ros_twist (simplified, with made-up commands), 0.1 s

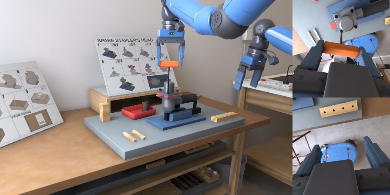R 489 -165 203, 20 -1 -98, -3 -100 0, 94. L 649 107 292, 0 0 -100, -51 -86 0, 75. Base. Camera -100 740 419, 79 -56 -27, -57 -82 2

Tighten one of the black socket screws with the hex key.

right_twist: {linear: {x: 0.000, y: 0.000, z: 0.000}, angular: {x: 0.00, y: 0.00, z: 0.00}}
right_gripper: {position: 0.094}
left_twist: {linear: {x: 0.004, y: 0.004, z: -0.002}, angular: {x: 0.00, y: -0.01, z: -1.89}}
left_gripper: {position: 0.065}
cmd_vel: {linear: {x: 0.000, y: 0.000}, angular: {z: 0.00}}
